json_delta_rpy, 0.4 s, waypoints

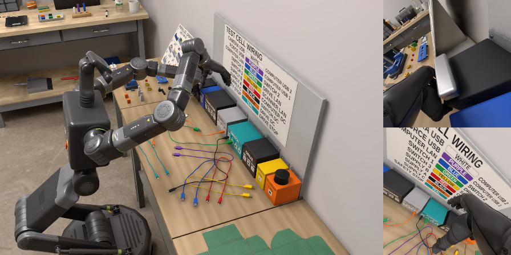R 592 -119 375, 0 0 -100, 100 0 0, 96, tips 15 -12 123, 21 106 124, 4 106 125, -13 107 122, -28 104 102. L 678 355 35, 15 3 -99, 8 -100 -2, 4, tips 15 -34 107, 18 -60 109, 7 -45 63, -10 -43 56, -22 -41 51. Base. Camera -3 -1412 1183, 29 75 -59, 93 -36 0

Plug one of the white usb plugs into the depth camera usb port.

{"right": {"position": {"x": 0.9, "y": 0.0, "z": -0.5}, "thumb": {"thumb_x": -0.1, "thumb_y": 0.0, "thumb_z": 0.0}}, "left": {"position": {"x": 9.5, "y": -1.2, "z": 0.1}, "rotation": {"roll": 0.0, "pitch": -0.1, "yaw": 0.6}, "grip": 0.00, "thumb": {"thumb_x": 4.8, "thumb_y": -22.2, "thumb_z": -14.7}, "index": {"index_x": 6.0, "index_y": 23.1, "index_z": -18.1}, "middle": {"middle_x": 0.0, "middle_y": 0.0, "middle_z": -0.1}, "ring": {"ring_x": -0.1, "ring_y": -0.2, "ring_z": -0.4}, "little": {"little_x": 0.0, "little_y": -0.5, "little_z": -0.5}}, "base": {"forward": -0.1, "left": 0.0, "turn_left": 0.0}}
